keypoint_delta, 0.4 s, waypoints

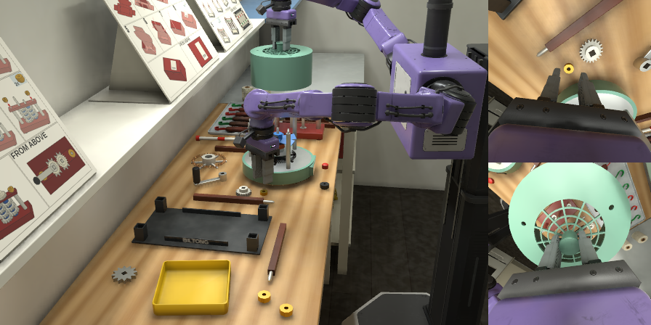R 116 385 1824, 0 100 0, -75 0 67, 35. L 31 648 1336, 0 100 0, -58 0 82, 36. Base. Camera 704, -1 41 91, 100 3 0

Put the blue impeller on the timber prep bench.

R501499500491500507506500494 L522393578491499498509500502 B500500500
